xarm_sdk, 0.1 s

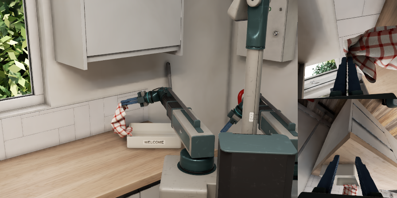R 636 26 1012, 14 55 -82, -98 21 -2, 40. L 692 571 1147, 10 96 -25, -12 -24 -96, 3. Camera -1239 206 1742, 95 11 -28, 11 -99 0
right.set_servo_cartesian([635.7, 25.7, 1011.5, -178.6, 34.5, -101.6])
right.set_gripper_position(425)
left.set_servo_cartesian([692.0, 570.7, 1146.7, -104.8, 5.2, -7.5])
left.set_gripper_position(27)

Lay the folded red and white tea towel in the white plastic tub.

right.set_servo_cartesian([635.7, 25.6, 1011.3, -178.6, 34.6, -101.6])
left.set_servo_cartesian([695.2, 536.4, 1122.0, -110.7, 3.8, -8.0])
left.set_gripper_position(0)
